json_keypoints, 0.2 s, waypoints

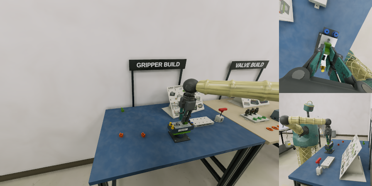R 648 -321 156, -1 0 -100, -98 -18 1, 15. Base. Camera 143 -4 560, 92 -3 -39, -3 -100 0
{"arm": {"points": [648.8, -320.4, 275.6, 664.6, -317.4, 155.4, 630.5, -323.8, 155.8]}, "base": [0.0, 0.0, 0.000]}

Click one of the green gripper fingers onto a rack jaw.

{"arm": {"points": [647.8, -321.2, 278.1, 656.7, -319.4, 158.0, 637.0, -323.0, 158.2]}, "base": [0.0, 0.1, 0.000]}
